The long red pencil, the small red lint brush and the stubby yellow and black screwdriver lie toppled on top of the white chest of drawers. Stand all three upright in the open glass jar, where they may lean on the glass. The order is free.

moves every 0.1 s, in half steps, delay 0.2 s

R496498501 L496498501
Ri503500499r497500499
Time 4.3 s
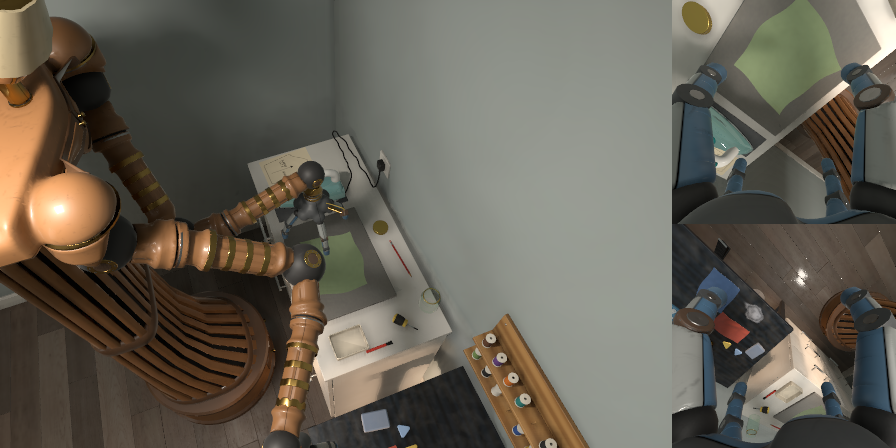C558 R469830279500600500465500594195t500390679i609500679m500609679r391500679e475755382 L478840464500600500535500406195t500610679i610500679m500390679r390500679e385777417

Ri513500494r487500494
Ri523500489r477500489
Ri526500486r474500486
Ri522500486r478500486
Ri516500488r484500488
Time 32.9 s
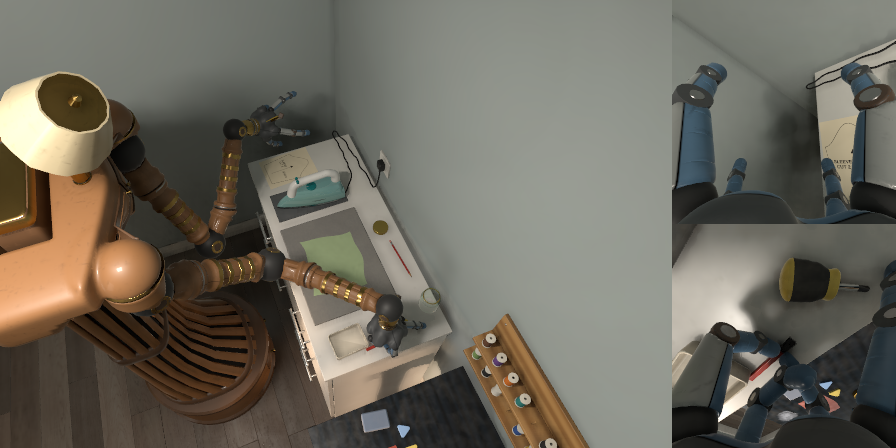C558 R538895376503600493540492408005t500479663i646500657m500504664r526500613e441836424 L446838587555550567577500436195t500610679i610500679m500390679r390500679e381862459

R501486496
R501480496
R500476498
R498466500
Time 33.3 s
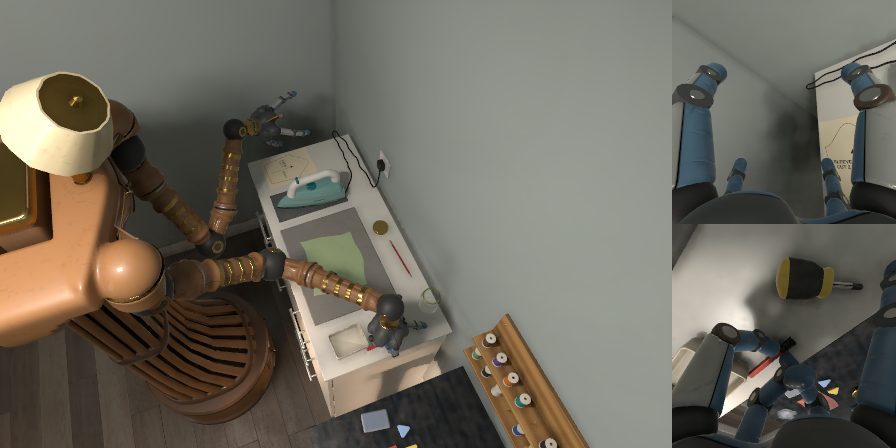C558 R539893375503600493539492408006t500478664i646500657m500504665r526500613e442836424 L446838587555550567577500436195t500610679i610500679m500390679r390500679e381862459

R499458502
R499462502
R498474499
R498488499
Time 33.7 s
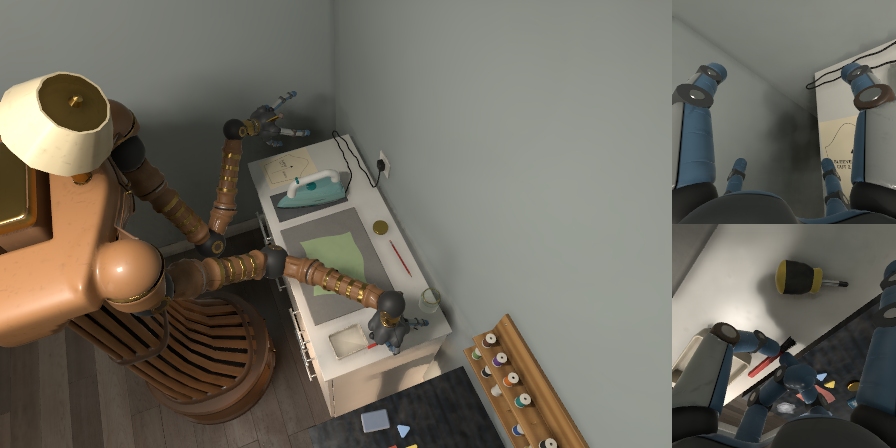C558 R539885376504600493540492409006t500479664i646500657m500504665r526500613e444834425 L446838587555550567577500436195t500610679i610500679m500390679r390500679e381862459

hold
hold
hold
R500492502501502496500
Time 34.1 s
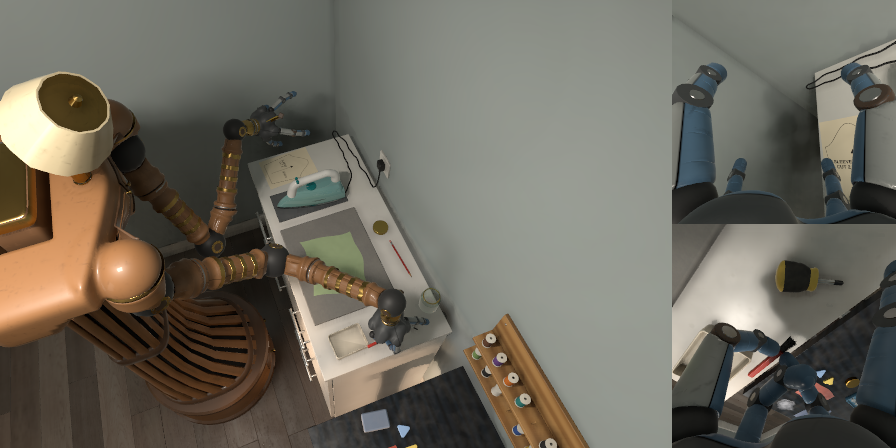C558 R539883375503600493539492408006t500478664i646500657m500504665r526500613e444832426 L446838587555550567577500436195t500610679i610500679m500390679r390500679e381862459

R506486507500504492500
R509478512498506484500
R514472515499510478500
R519466520499512471500
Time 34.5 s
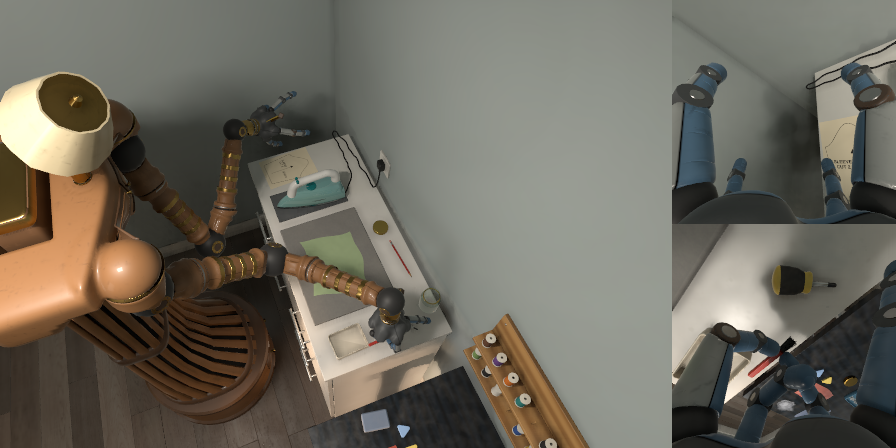C558 R541880377510599492536489407006t500479664i646500657m500504665r526500613e442833427 L446838587555550567577500436195t500610679i610500679m500390679r390500679e381862459

R522460523500514465500
R523460525499514463500
R523462525502514465500
R523464525504514464500
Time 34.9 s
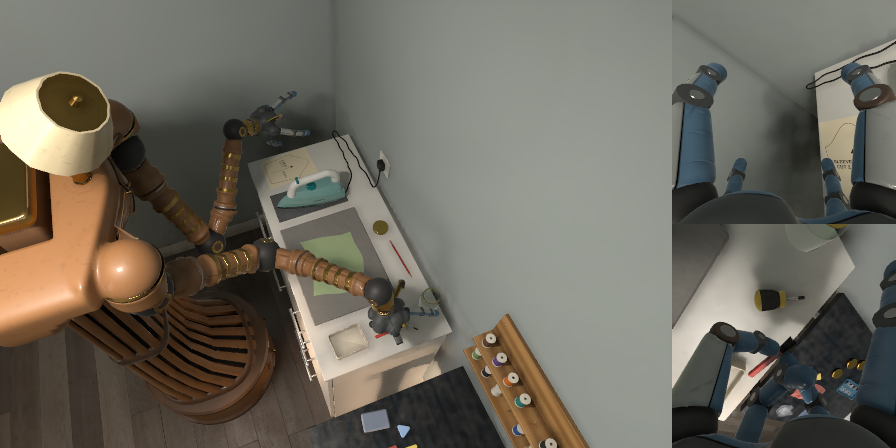C558 R546873381529595491525483405006t500478664i646500657m500504665r526500613e437834432 L446838587555550567577500436195t500610679i610500679m500390679r390500679e381862459

R525464525504514464500
R524466523504512464500
R524470523505512462500
R525472525505512462500
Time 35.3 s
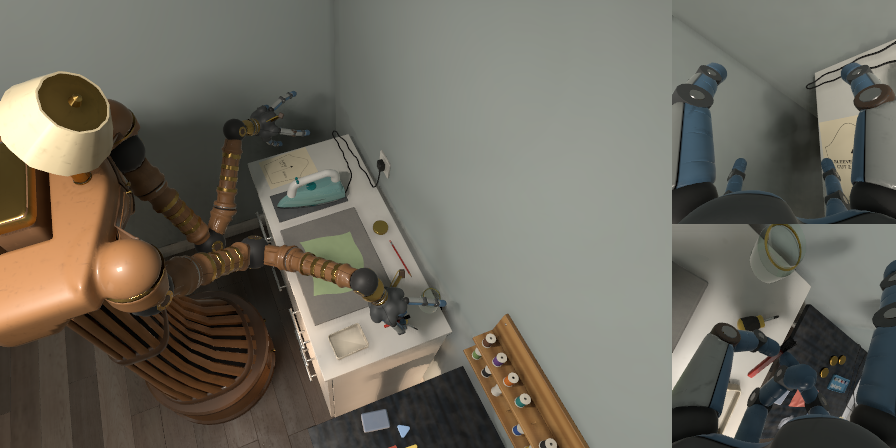C558 R552865387552585489510481402006t500478664i646500657m500504665r526500613e427837436 L446838587555550567577500436195t500610679i610500679m500390679r390500679e381862459

R525472525506510464500
R525474525508508463500
R524478523510508463500e458524496
R524480523510508463500e460522495
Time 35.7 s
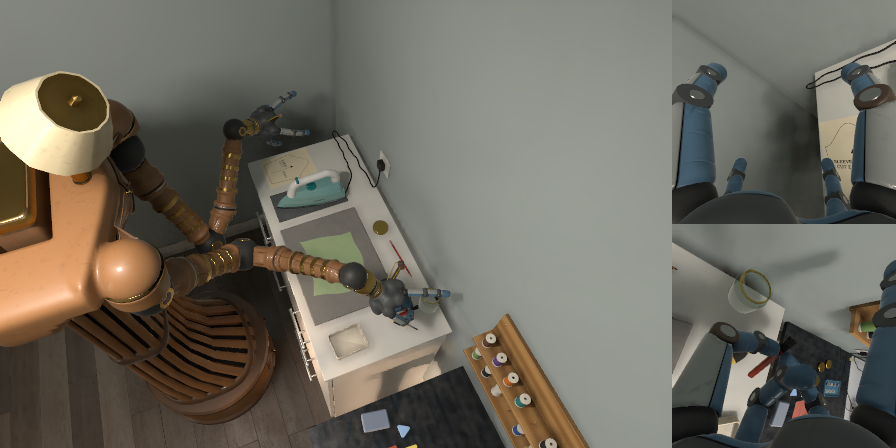C558 R560858393574566487495486401006t500478664i646500657m500504665r526500613e415844436 L446838587555550567577500436195t500610679i610500679m500390679r390500679e381862459

R525482525510508463500e462524489
R525484525510506463500e466522486
R525486525511504462500e472520484
R526486523511504462500e475526475
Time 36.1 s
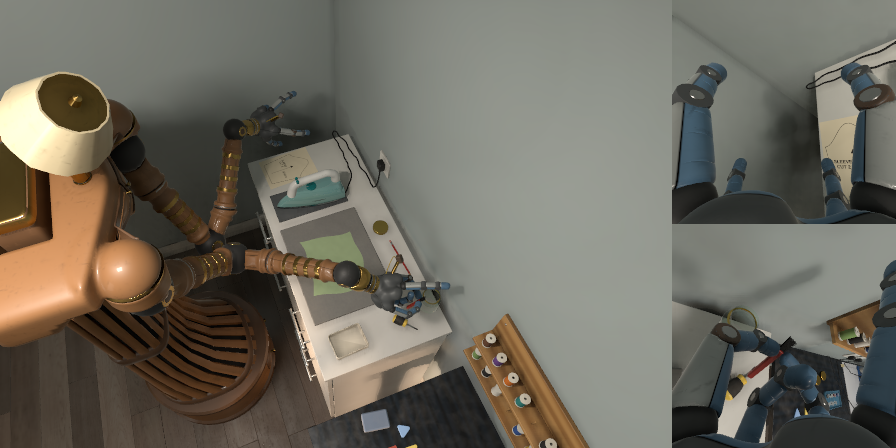C558 R566853399588545487487497401006t500478664i646500657m500504665r526500613e407848435 L446838587555550567577500436195t500610679i610500679m500390679r390500679e381862459

R526488523511504462500e482536459
R526492523511502462500e489534453
R524496521510500465500e496526460
R519500518507500471500e501518469
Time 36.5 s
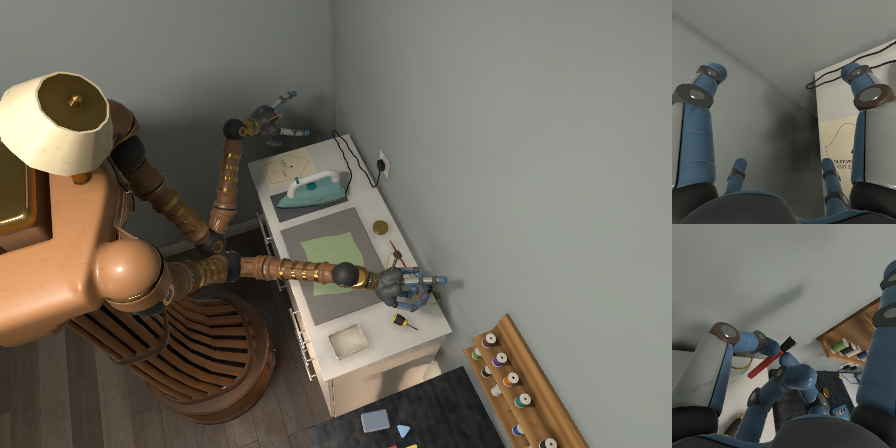C558 R572850404597521487485510402006t500479664i646500657m500504665r526500613e402854428 L446838587555550567577500436195t500610679i610500679m500390679r390500679e381862459

R513506513507500478500e505514476
R508508506505498486500
R503508503
R498504500500500498500
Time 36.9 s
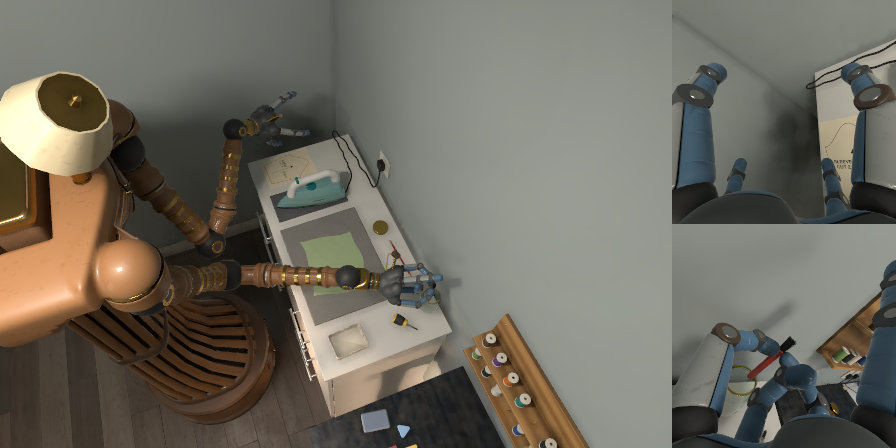C558 R576850407599506488487518402006t500478664i646500657m500504665r526500613e402857423 L446838587555550567577500436195t500610679i610500679m500390679r390500679e381862459

R498500499500500498500
hold
hold
R498502499497500497500
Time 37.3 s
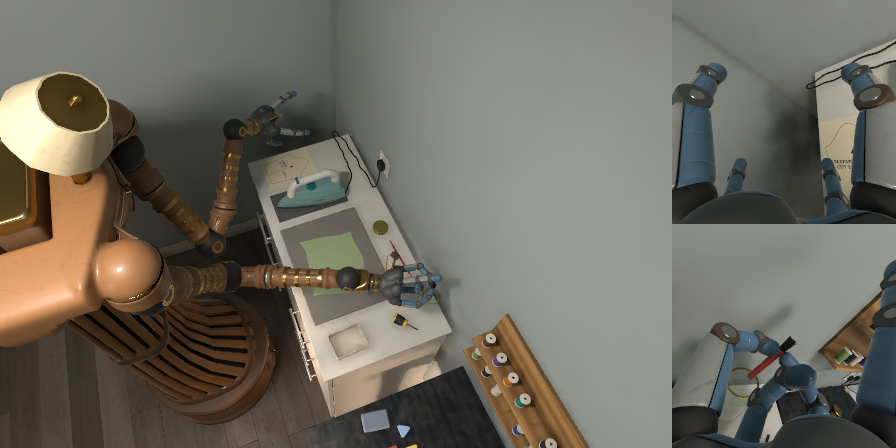C558 R576851407599505488487518402006t500479664i646500657m500504665r526500613e402857423 L446838587555550567577500436195t500610679i610500679m500390679r390500679e381862459

R500506498497502495500
R502512500496502491500
R500520502495502489500
R498526500496502491500
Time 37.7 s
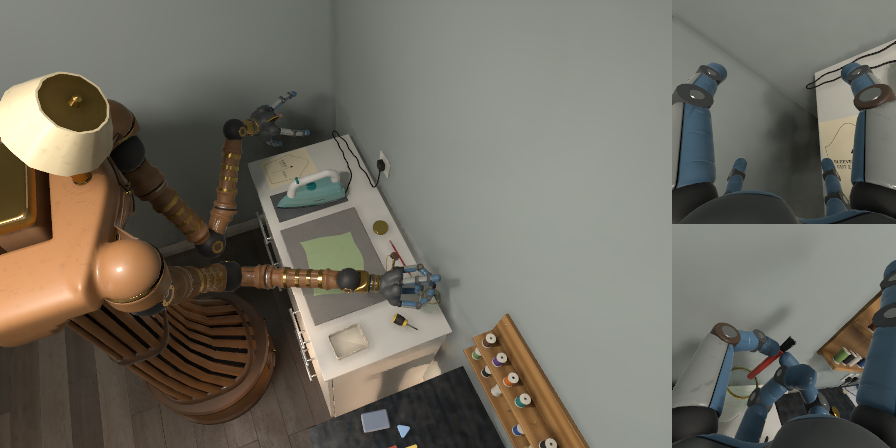C558 R576852407599502487487517402006t500478664i646500657m500504665r526500613e402857423 L446838587555550567577500436195t500610679i610500679m500390679r390500679e381862459

R498532500
R500536498
R500536498
R498534499e508494506
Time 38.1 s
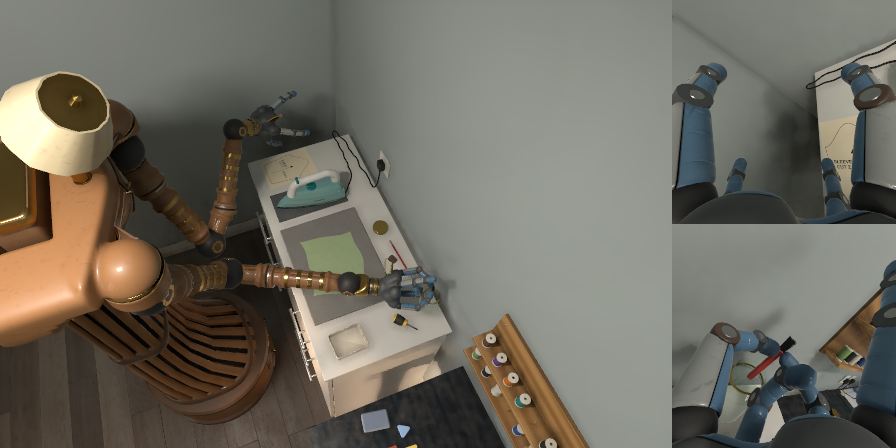C558 R577858408599496486487515402006t500478664i646500657m500504665r526500613e403856425 L446838587555550567577500436195t500610679i610500679m500390679r390500679e381862459

R498532499e508492508
R498526499e510494506
R498520500e509494504
R498512499e507496502
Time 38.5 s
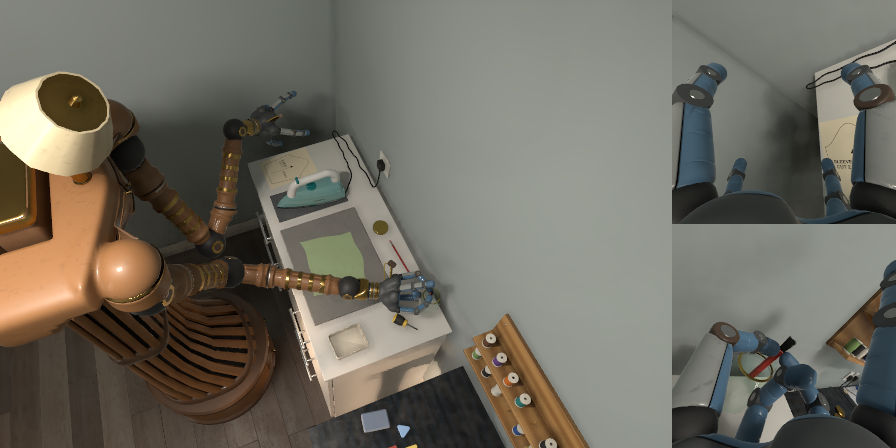C558 R577866408599496486487515402006t500478664i646500657m500504665r526500613e404855426 L446838587555550567577500436195t500610679i610500679m500390679r390500679e381862459

R498508499e507498502
Re506498501
hold
hold
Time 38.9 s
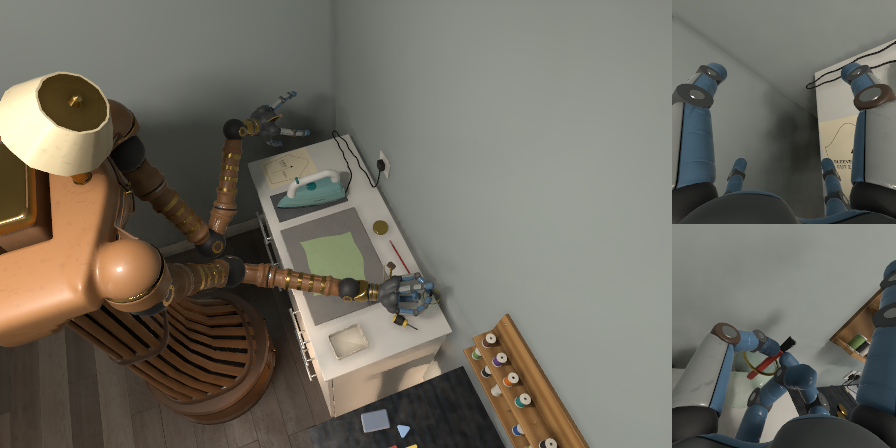C558 R576869408599496486487515402006t500478664i646500657m500504665r526500613e404855427 L446838587555550567577500436195t500610679i610500679m500390679r390500679e381862459

hold
Rt500499500m500504500
Rt500499500
Rt500501500
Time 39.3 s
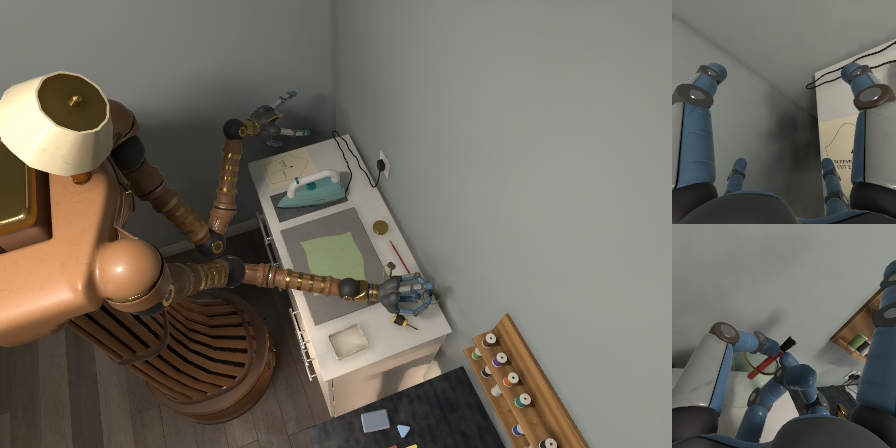C558 R577869408599496486487515402006t500479664i646500657m500504665r526500613e404854427 L446838587555550567577500436195t500610679i610500679m500390679r390500679e381862459

Rt500501500m500504500
Rm500507504
Rm500507505
Rm500507505
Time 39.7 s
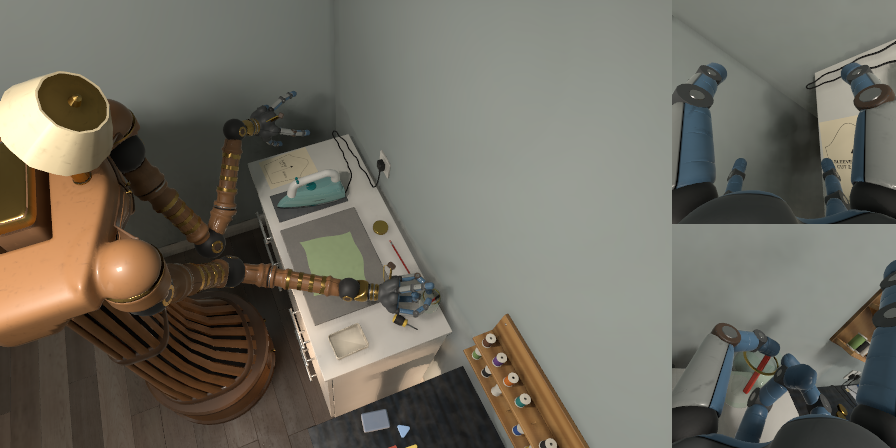C558 R577869408599496486487515402011t500479664i646500657m500510665r526500613e404854427 L446838587555550567577500436195t500610679i610500679m500390679r390500679e381862459

Rm500508505
Rm500508504
Rm500508504
Rm500508504
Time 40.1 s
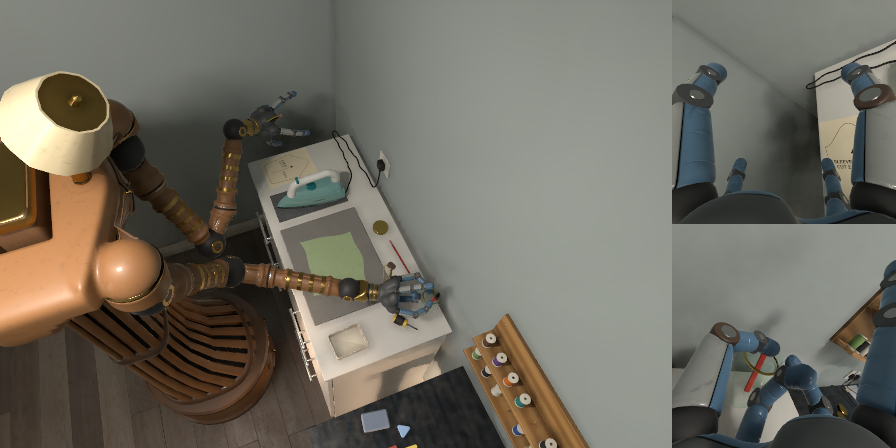C558 R577869408599496486487515402019t500479664i646500657m500518671r526500613e404854427 L446838587555550567577500436195t500610679i610500679m500390679r390500679e381862459

Rm500508504
Rm500511505
Rm500509504e508494506
hold
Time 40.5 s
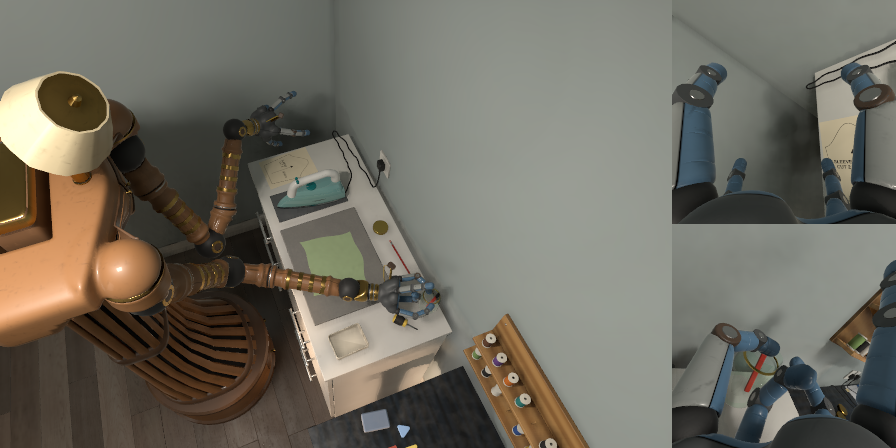C558 R577869408599496486487515402030t500479664i646500657m500529676r526500613e404854427 L446838587555550567577500436195t500610679i610500679m500390679r390500679e381862459

Re509490512
Re510488516
Re511486518
R496494499
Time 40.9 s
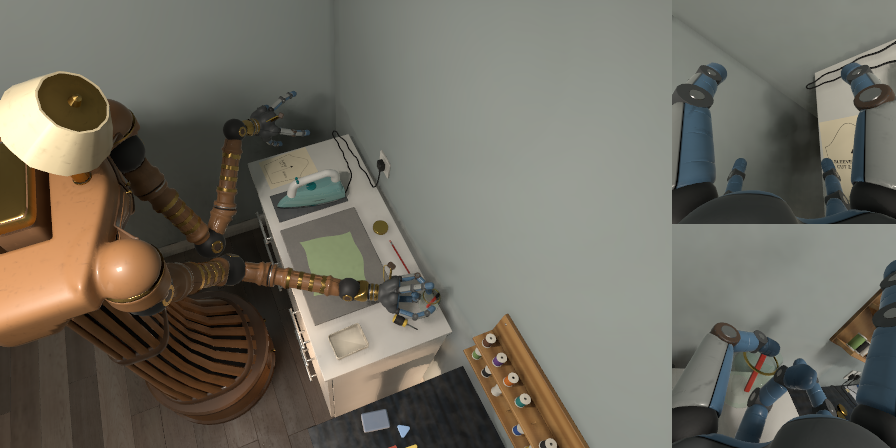C558 R577869408599496486487515402036t500479664i646500657m500534679r526500613e405853429 L446838587555550567577500436195t500610679i610500679m500390679r390500679e381862459

R492492500e498494511
R482486500499500502500e486502503
R472478505499500504500
R467474508500500510500
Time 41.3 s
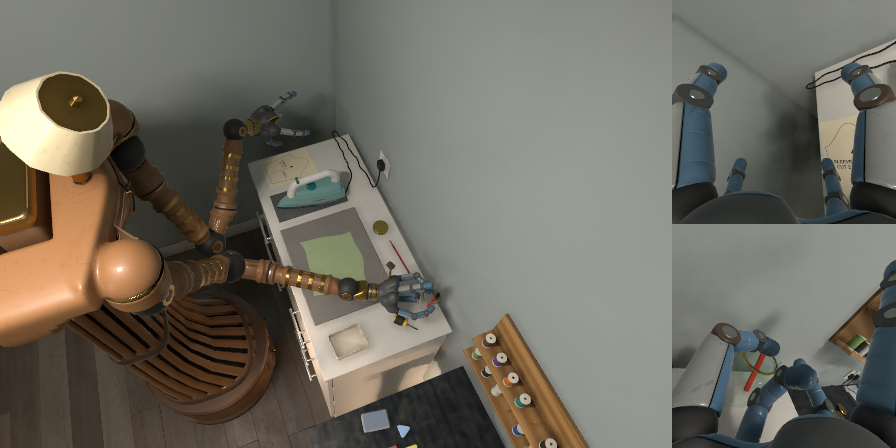C558 R575868408599497487487514402036t500479664i646500657m500534679r526500613e403853430 L446838587555550567577500436195t500610679i610500679m500390679r390500679e381862459

R466472514500500516500
R467472516500502525500
R466476523499502531500
R466482529498500535500e503506485
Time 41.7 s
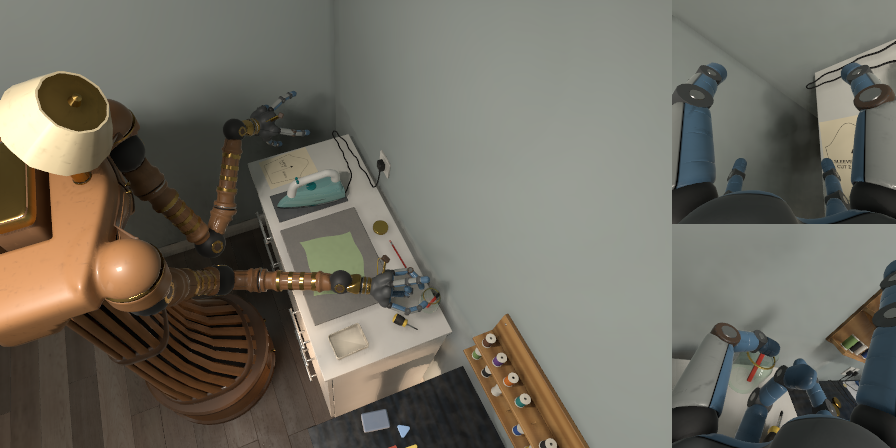C558 R569863410599506486486513402036t500479664i646500657m500535679r526500613e395860421 L446838587555550567577500436195t500610679i610500679m500390679r390500679e381862459

R466480531499500537500e509490520
R469478532499500537500e517478543
R470478528499502537500
R471478525500502535500
